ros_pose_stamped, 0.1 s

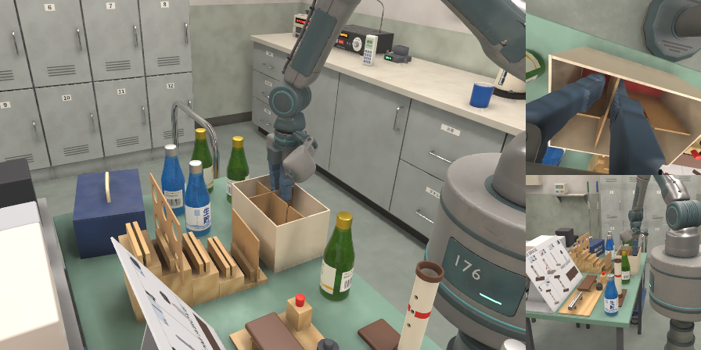R 255 -450 98, 1 1 -100, 9 100 1, 14. Base. Camera 840 244 628, -53 -71 -46, -81 58 3
pose: {position: {x: 0.2553, y: -0.4503, z: 0.0982}, orientation: {x: 0.046, y: 0.999, z: 0.003, w: 0.004}}
gripper: {position: 0.0140}
base: {forward: 0.0000, left: 0.0000, turn_left: 0.000}

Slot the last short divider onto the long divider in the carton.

pose: {position: {x: 0.2563, y: -0.4495, z: 0.1076}, orientation: {x: 0.046, y: 0.999, z: 0.004, w: 0.003}}
gripper: {position: 0.0200}
base: {forward: 0.0001, left: 0.0000, turn_left: 0.000}
